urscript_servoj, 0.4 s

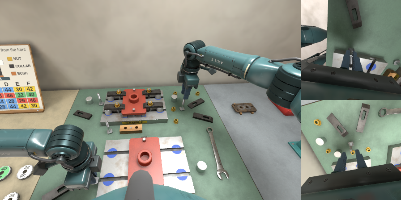R joints 83 22 -91 54 -93 83 -60, 606 -188 965, 1 0 -100, -100 -3 -1, 28. L joints 73 51 -102 134 -115 80 -3, 287 167 914, 0 0 -100, 100 1 0, 9. Torso joints 473. Base. Camera 112 -4 1406, 72 -4 -69, -5 -100 0
servoj([1.4453, 0.3917, -1.5923, 0.9457, -1.6284, 1.4415, -1.0457]) # right
rq_move(189) # right
servoj([1.2810, 0.8936, -1.7853, 2.3372, -2.0140, 1.3941, -0.0564]) # left
rq_move(234) # left
set_torso([0.473])
set_base([0.000, 0.000, 0.0000])

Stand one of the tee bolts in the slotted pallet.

servoj([1.2692, 0.8878, -1.7914, 2.3282, -2.0302, 1.3856, -0.0578]) # left
rq_move(254) # left
